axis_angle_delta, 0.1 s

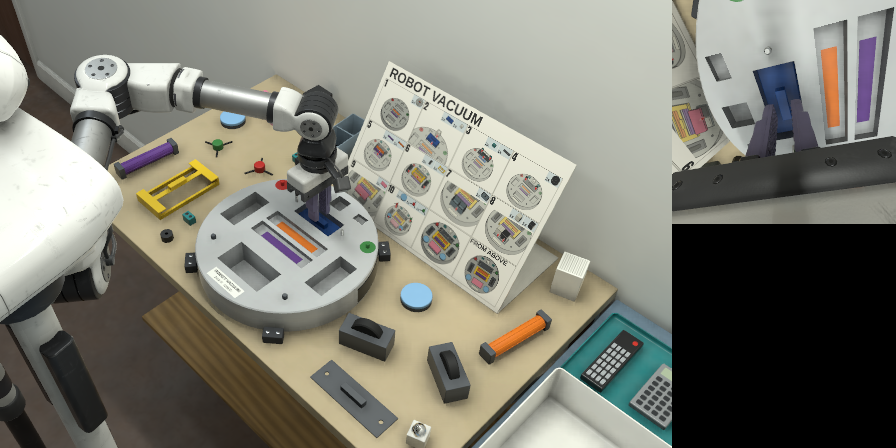R 701 -88 880, 0 0 -100, -99 14 0, 17. Base. Camera -98 -742 1906, 55 42 -72, 61 -79 0

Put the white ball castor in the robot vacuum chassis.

position: -1.8 -2.8 2.5; rotation: 0.00 0.00 1.00 1.5; gripper: 2.2
base: 0.0 0.0 0.0
